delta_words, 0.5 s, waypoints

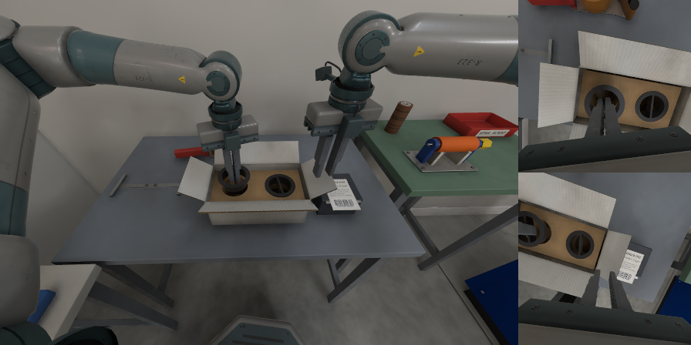R 157 315 329, 0 100 0, 98 0 19, 22. L -69 371 363, 0 100 0, 94 0 34, 5. Base. Camera 503, 0 70 71, 100 0 0

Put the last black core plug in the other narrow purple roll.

R left 1 tipaway 0 L left 1 down 8 tipaway 0 close 5 B500500500
